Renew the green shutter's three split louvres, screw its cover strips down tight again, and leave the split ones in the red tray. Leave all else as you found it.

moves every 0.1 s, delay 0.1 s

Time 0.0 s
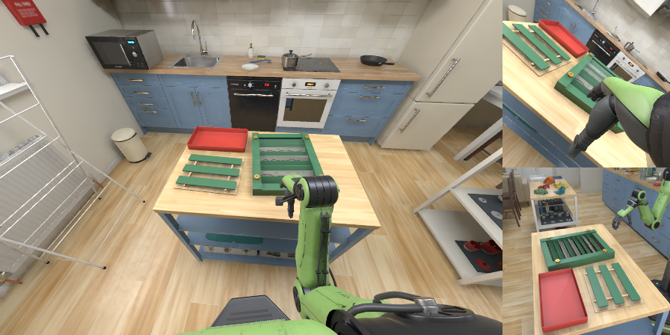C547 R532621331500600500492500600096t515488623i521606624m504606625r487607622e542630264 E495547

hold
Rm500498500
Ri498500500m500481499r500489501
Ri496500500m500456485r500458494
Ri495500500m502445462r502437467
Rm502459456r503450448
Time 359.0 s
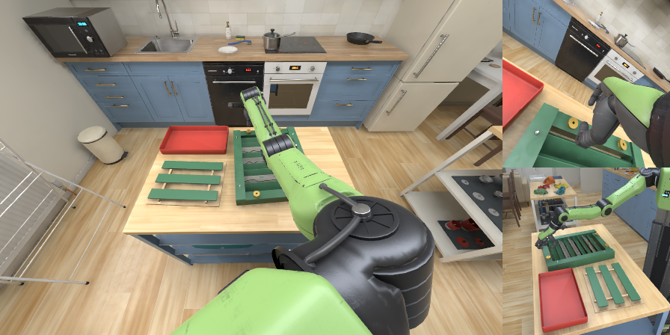C552 R498630431500600500503500600024t517520606i517574607m507543574r490540566e521584336 E465552

R500478499e499476500
R500482500e499476500
R499490500e499484500
R499496500
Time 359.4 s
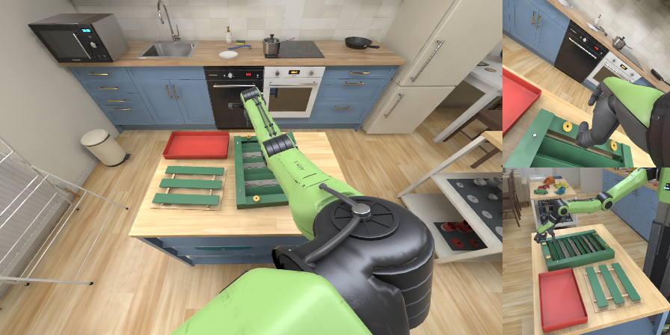C552 R498631431500600500503500600024t517520606i517574607m507543574r490540566e521585336 E465552

hold
hold
hold
hold
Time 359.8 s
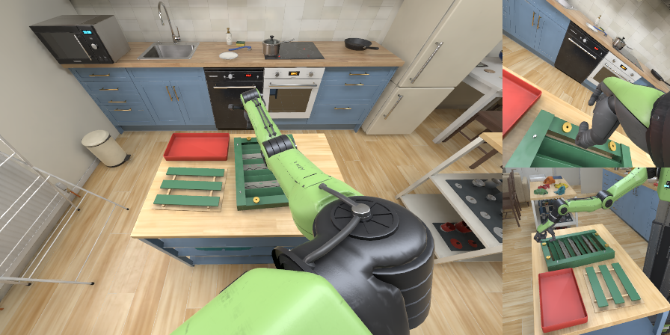C552 R498632430500600500503500600024t517520606i517574607m507543574r490540566e521586336 E465552

R508501495498505501500t499496500i499504500
R517504490497510501500
R525508485497514502500
R528509482497516502500
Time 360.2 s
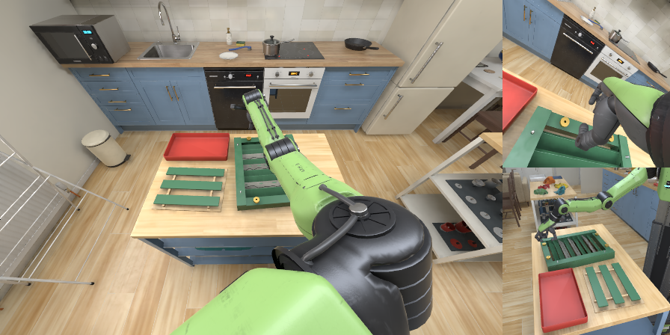C552 R504633427498600497515503599029t516517607i516578607m507543574r490540566e525590334 E465552

R530510480497518502500t500499500
R529509480497518502500
R529509480498518502500
R528509480499518501500
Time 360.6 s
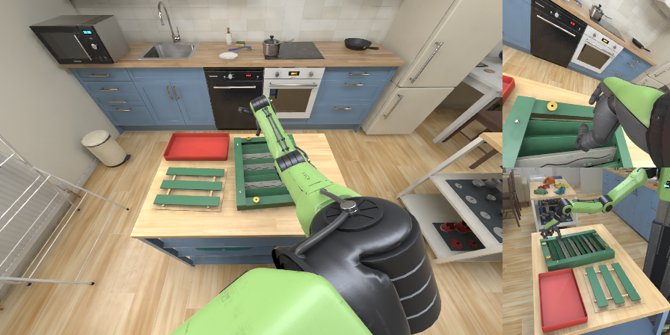C552 R516637419494600495540507591029t516516607i516578607m507543574r490540566e535598329 E465552

R529509480499518501500
R528509481498518500500
R528509481498518500500
R527509481499518500500
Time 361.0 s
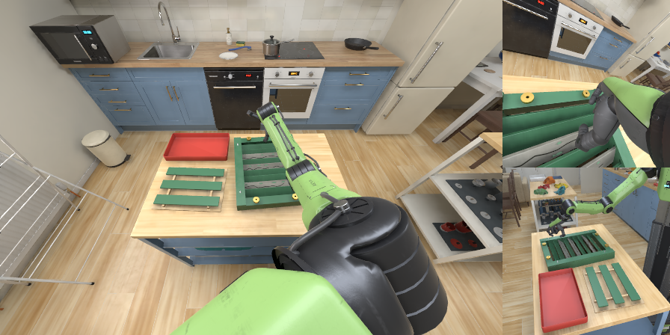C552 R527641411491600496562509578029t516516607i516578607m507543574r490540566e543603325 E465552

R527509481499518499500
R527509481499518499500
R527508482499518498500
R526508482499518498500
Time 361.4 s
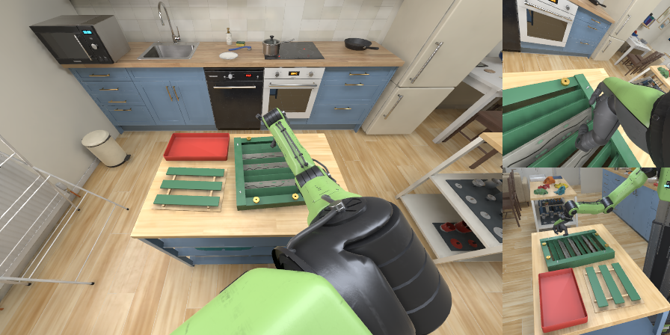C552 R538645403491600497580508559029t516516607i516578607m507543574r490540566e550605321 E465552

R526508482499518498500
R526508482499518497500
R525508482500518497500
R525508482500517497500
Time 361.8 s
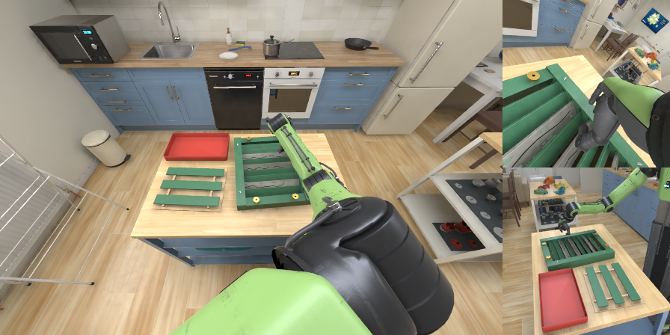C552 R549648396494600499593506536029t516516607i516578607m507543574r490540566e556606318 E465552

R525508482500517496500
R523507483500516496500
R519506486500513496500
R514504490500510497500
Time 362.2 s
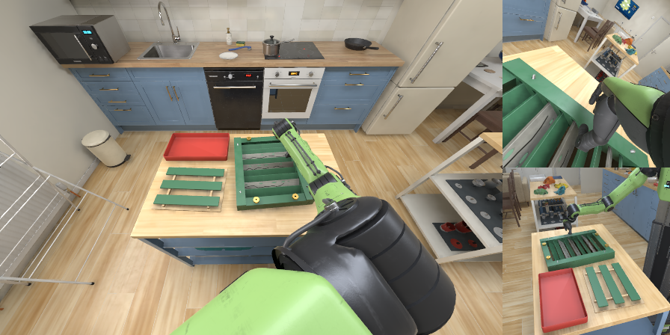C552 R558652389499600500599501514029t516516607i516578607m507543574r490540566e560607316 E465552

R508502494
hold
R500500500500500500500
hold
R499501500
R499507499
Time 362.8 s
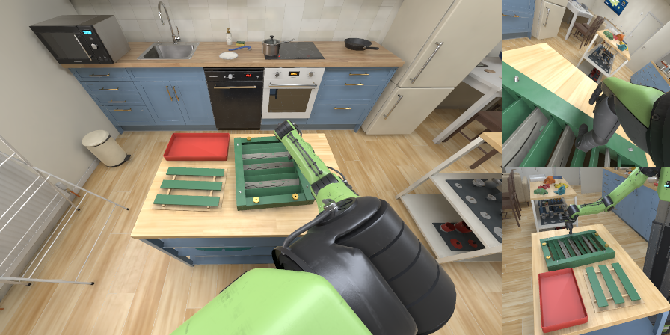C552 R561652388501600500600499509029t516516607i516578607m507543574r490540566e561607315 E465552

R499514499500500501500
R500516499
R500514500500500501500
R500512500500500501500
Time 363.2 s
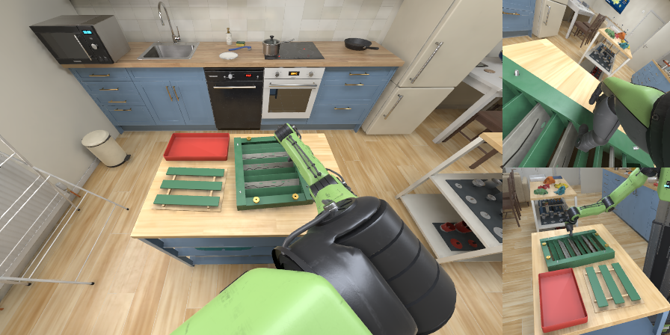C552 R561658388500600500600500509029t516516607i516578607m507543574r490540566e560608315 E465552

R499510500
R499507500500500501500
R500504500
hold
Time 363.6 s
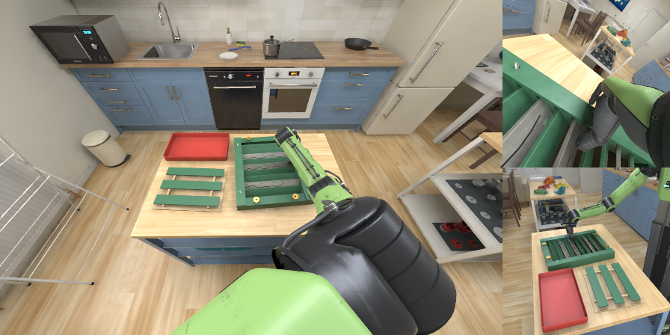C552 R560661388498600500600502509029t516516607i516578607m507543574r490540566e559608314 E465552

R500500500
Rt500504500i500496501
Rt501505500
Ri501495500
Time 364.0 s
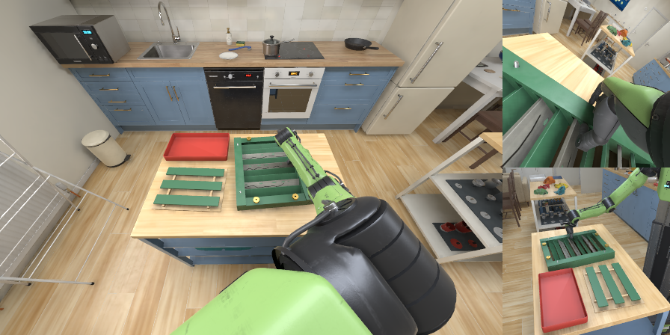C552 R560662388498600500600502509025t516519607i516575608m507543574r490540566e559608314 E465552

Rt501503500i501494500
R500500500t500498500i501497500
Rt499500499i500498499m500500499
Rt499503499i500497498m500500497r500500498
Rt500506498i500495497r500500497
Ri501495498m500500497
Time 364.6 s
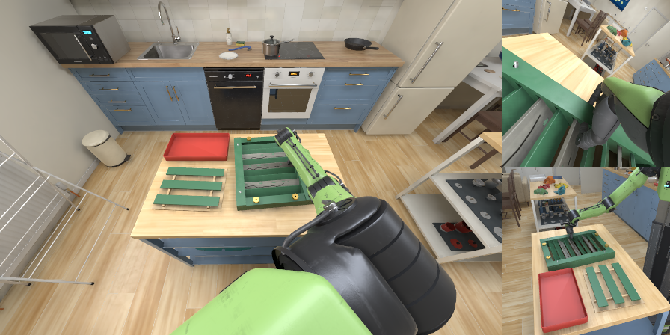C552 R560662388498600500600502509023t516520606i517572607m507543572r490540565e559608314 E465552

Rt501507499i501493499m500500497r500500497
Rt501506499m500500497r500500497
Ri501493498m500500497
Rm500500497r500500497
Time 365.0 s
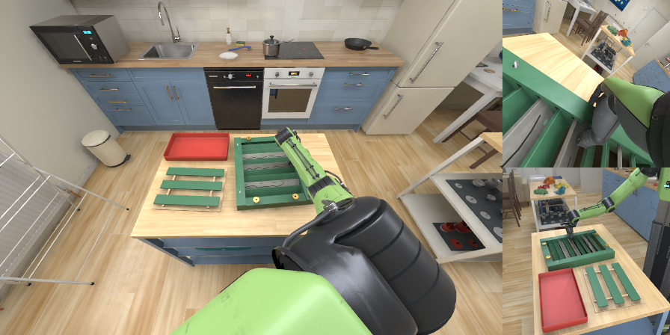C552 R560662388498600500600502509022t516521606i517572608m507543569r490541561e559608314 E465552

hold
R499498500m500500497r500501497
R499497500
R500495500
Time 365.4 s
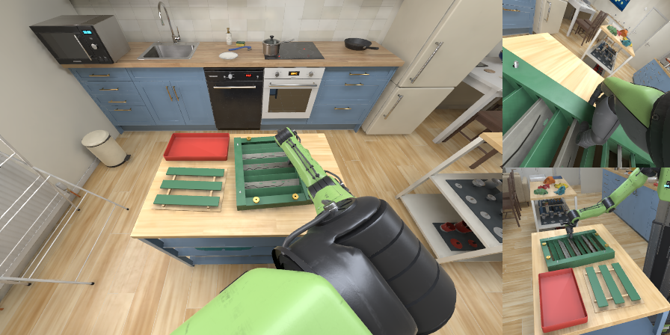C552 R560662388498600500600502509022t517521606i517572608m507544565r490541558e558608314 E465552

R500493499500500499500m500501498r500501499
R500491499
R500490499500500499500
R500488500
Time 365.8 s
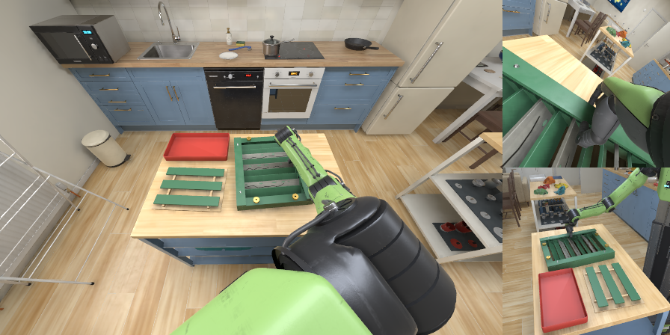C552 R561659388499600500600501509022t517521606i517571608m507544563r490542556e560608315 E465552

R500487500500500499500
R500491500
hold
hold
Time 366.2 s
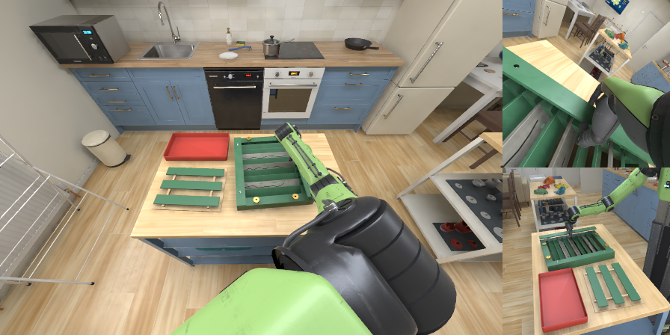C552 R561655388500600500600500510022t517521606i517571608m507544563r490542556e560607315 E465552

hold
hold
hold
hold
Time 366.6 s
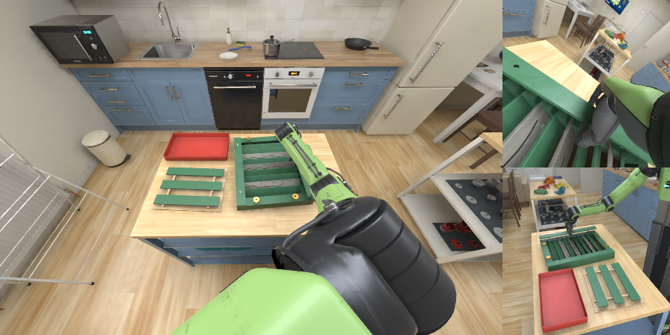C552 R561655388500600500600500510022t517521606i517571608m507544563r490542556e560607315 E465552

hold
R503495503
R507491505501500499500
R515493507500501498500
R522497507499501498500
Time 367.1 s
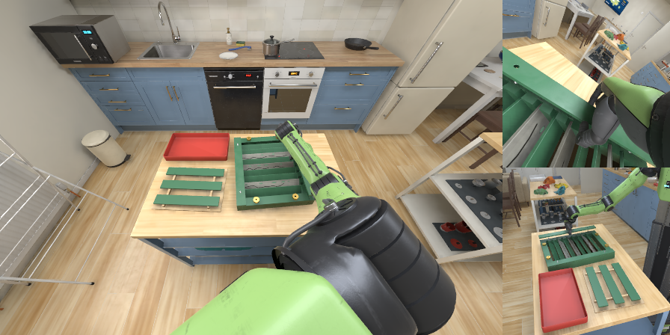C552 R563653389501600500600499509022t517521606i517571608m507544563r490542556e561605316 E465552

R526499509499500497500
R526501509
R525505508501499498500
R524508507
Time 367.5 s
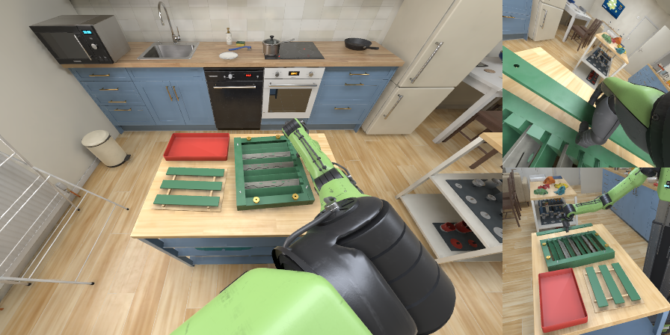C552 R573653393505600499599495509022t517521606i517571608m507544563r490542556e563602318 E465552

R525506506501500498500
R524504507
R516513505501499500500
R507523502501499502500
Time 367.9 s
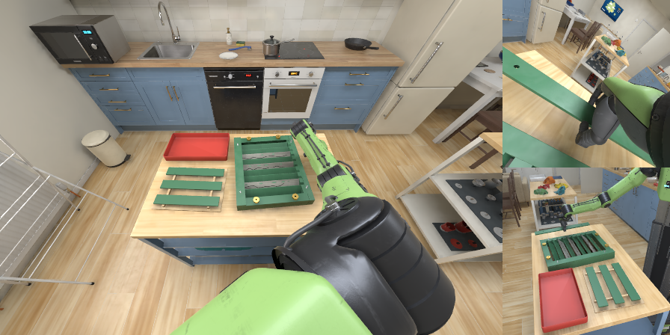C552 R583656396506600500599494509022t517521606i517571608m507544563r490542556e564600320 E465552

R500519499500500502500
hold
R499500500
hold
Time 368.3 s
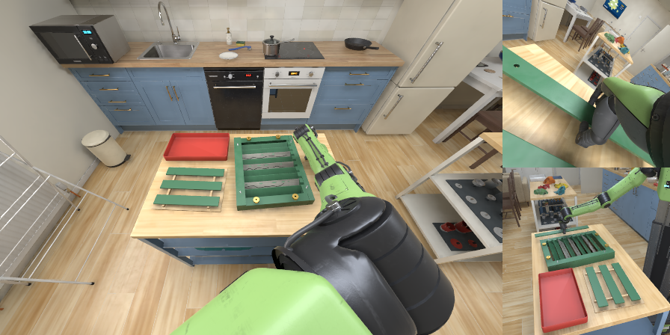C552 R584662396504600500599496510022t517521606i517571608m507544563r490542556e563601320 E465552

R500502500
R499514500500500502500
R498525500500500504500
R499522500500500504500
